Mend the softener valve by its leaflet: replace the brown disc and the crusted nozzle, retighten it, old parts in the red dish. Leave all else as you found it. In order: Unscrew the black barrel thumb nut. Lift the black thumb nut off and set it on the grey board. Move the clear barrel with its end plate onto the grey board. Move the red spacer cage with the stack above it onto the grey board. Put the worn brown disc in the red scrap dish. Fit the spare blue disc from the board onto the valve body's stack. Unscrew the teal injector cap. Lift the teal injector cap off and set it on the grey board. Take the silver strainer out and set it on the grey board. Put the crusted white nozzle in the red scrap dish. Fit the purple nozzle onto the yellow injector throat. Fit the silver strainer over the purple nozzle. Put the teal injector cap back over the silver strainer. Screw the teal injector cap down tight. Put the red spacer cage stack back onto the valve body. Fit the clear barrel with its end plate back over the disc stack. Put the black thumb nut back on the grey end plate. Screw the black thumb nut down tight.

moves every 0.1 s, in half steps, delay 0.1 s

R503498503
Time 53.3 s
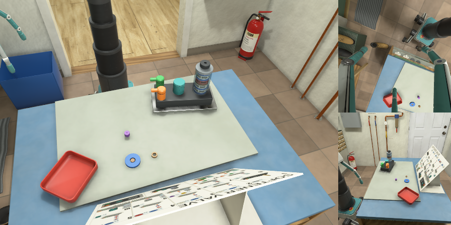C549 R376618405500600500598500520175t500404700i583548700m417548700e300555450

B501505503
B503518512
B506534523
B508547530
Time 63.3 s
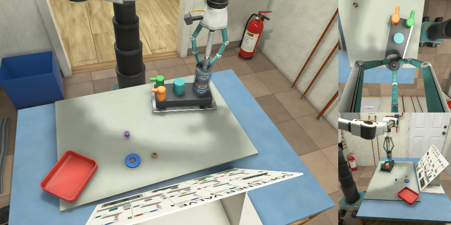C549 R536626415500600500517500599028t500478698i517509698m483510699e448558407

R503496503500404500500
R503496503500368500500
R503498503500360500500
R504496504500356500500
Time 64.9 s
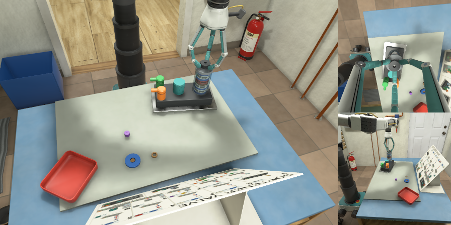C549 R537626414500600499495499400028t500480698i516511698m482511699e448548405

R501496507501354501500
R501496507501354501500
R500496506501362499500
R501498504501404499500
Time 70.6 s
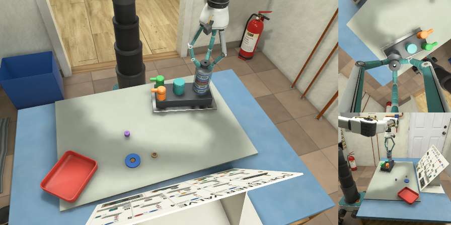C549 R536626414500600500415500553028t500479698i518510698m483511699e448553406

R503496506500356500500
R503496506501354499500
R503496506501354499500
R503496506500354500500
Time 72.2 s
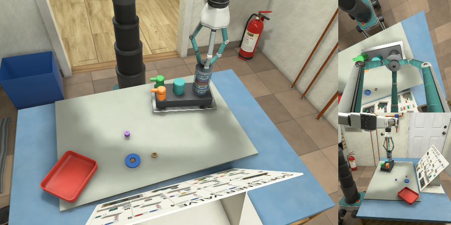C549 R537626414500600500585500448028t500479698i516510698m481510699e449545405

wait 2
Rt500510497i488491495m516492494
R501496504500502500500t500504499i496497498m505497498
Rt500499500i501500500m499500500
R501498504500510500500t500499500i501501500m499500500
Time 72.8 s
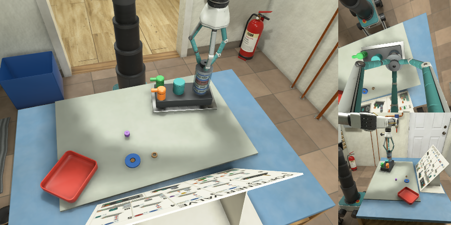C549 R537626414500600500585500448030t500478699i517511698m480511699e448545405

R501498504500550500500t500498500i502501500m499501500e499512501
R500498503500596500500t500498500i502501500m499501500
R500498503500630500500t500498500i502501500m499500500
R500498503500642500500t500499500m499500500
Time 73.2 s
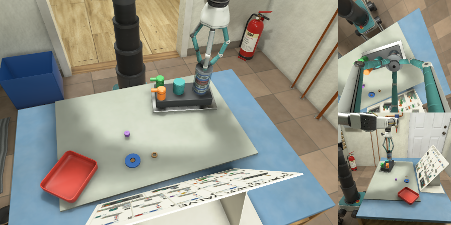C549 R537625415500600500554500416035t500476699i519512698m478512699e448547405

R501498501500644500500
R501500501500644500500
R501500501500644500500
R500498503500644500500i502501500m499500500
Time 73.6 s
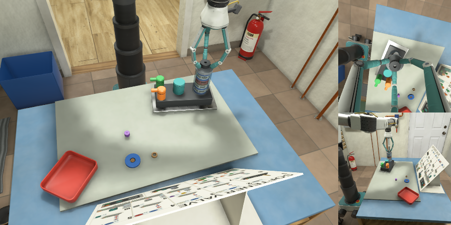C549 R537626414500600500470500405036t500475699i519512698m478512699e448548405

R500498503500646500500t500498501i503501501m499501500
R500498503500646500500
R501500504500646500500
R503498503500644500500i501500500e501520504
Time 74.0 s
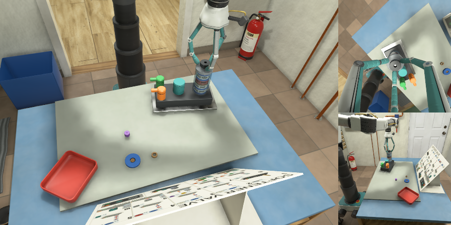C549 R537626415500600500408500462040t500474700i522513699m477513699e448550405

R503498503500644500500i501500500
R501498501500644500500t500499500
R500500503499644501500
R500498503499644501500
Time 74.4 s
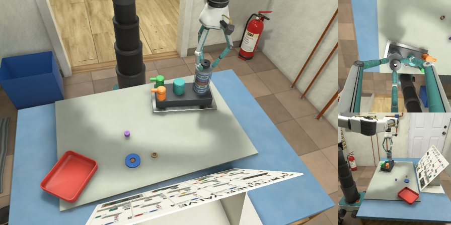C549 R537626414500600500407500536041t500473700i523513699m477513699e448553406

R501498504500646500500
R501498501500646500500
R501498501500646500500
R501498501500644500500
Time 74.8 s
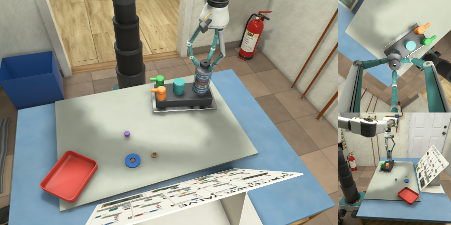C549 R537626414500600500479500598041t500473700i523513699m477513699e448555407

R501498504500644500500
R501498504500644500500
R500500503500644500500e503526509
R501498501500636500500
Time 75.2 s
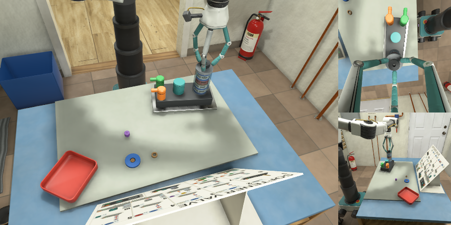C549 R537625415500600500552500586041t500473700i523513699m477513699e448558407

R500500503500596500500
R503498503500550500500
hold
hold
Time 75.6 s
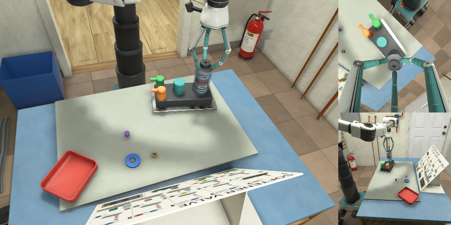C549 R537626414500600500588500547041t500473700i523513699m477513699e448561408

R500498503
R500498503t500503500i498499500m502499500
Rt500505500i496498500m504498500
Rt500505500m504498500
R501498501500498500500t500505500i496498500m504498500
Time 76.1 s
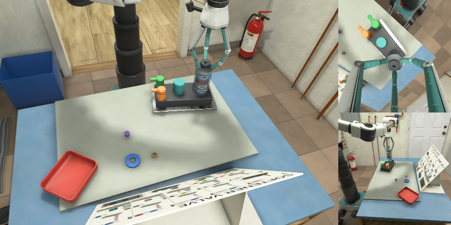C549 R537626415500600500588500547035t500476700i520512699m479512699e448561408

R503498503500490500500t500503499i497498499m503498499
R503498503500450500500t500509497i490494497m510494496
R501498504500404500500t500515495i483490494m518490493
R501498504499370501500t500517495i483490494m519490493
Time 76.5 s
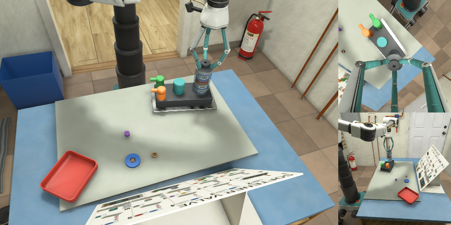C549 R537626414500600500573500568029t500478699i517510699m482510699e448560408

R503498503500358500500t500516495
R503498503500356500500
R503496503500356500500i483490493
R503496503500356500500
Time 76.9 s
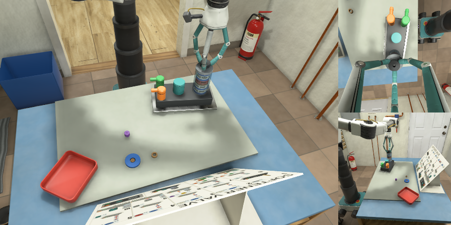C549 R536626414500600500508500600028t500479699i517510699m483510698e448556407

R504496504500354500500
R504498504500354500500
R504496504500354500500
R503496506500356500500t500514496i482489493m516488494
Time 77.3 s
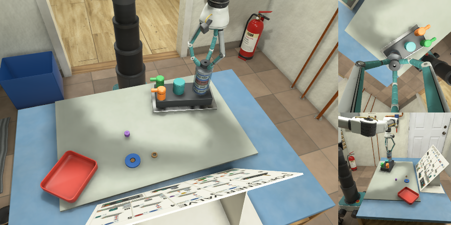C549 R536626414499600500428500570028t500479698i517510699m483511698e448552406

R503496506500356500500e499496499
R503496506501354499500
R503498506501354499500
R503496506501354499500
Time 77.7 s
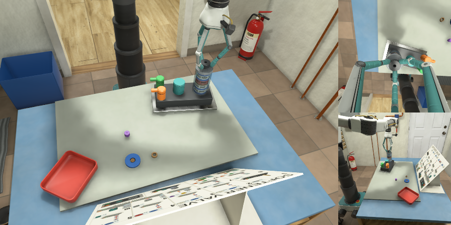C549 R536626414499600500400499490028t500479698i517511699m483511699e448551406

R503496506500356500500
R503496506500354500500
R503496506500354500500
R503498506500354500500t500513496i483487493m518487493
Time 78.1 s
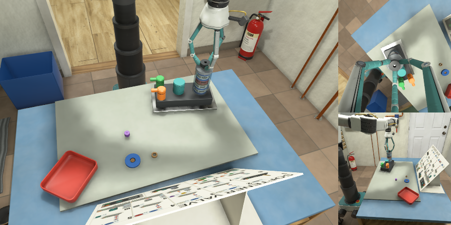C549 R536625414500600500444499417028t500480698i517511699m482511699e448548405

R503496506500356500500
R503496506500356500500
R503496506501354501500
R503496506501354501500
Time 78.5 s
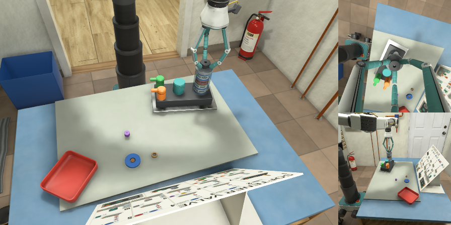C549 R537625414500600499527499404028t500480698i516511698m482510699e448546405

R503498506501362501500
R501498504501404499500
R501498504501450499500m520489493
R500498506500484500500
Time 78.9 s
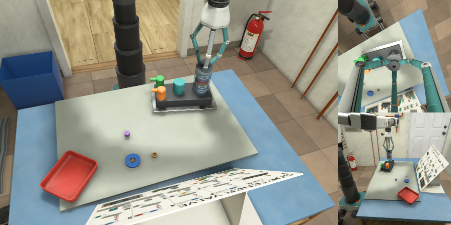C549 R537625414500600500585500447028t500479699i516510698m481510699e448545405

hold
hold
Rt500510497i489491495m515492495
R501498504500502500500t500504499i496497499m505497499
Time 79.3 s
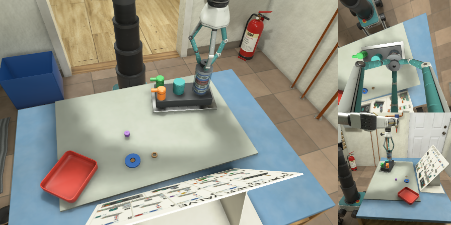C549 R537625414500600500586500449029t500479699i516510698m481510699e448545405

Rt500499500i501500500m499500500
R501498504500512500500t500499500i501501500m499500500
R501498504500552500500t500498500i502501500m499501500
R500498503500596500500t500498500i502501500m499501500
R500498503500628500500t500497500i502501500m498501500
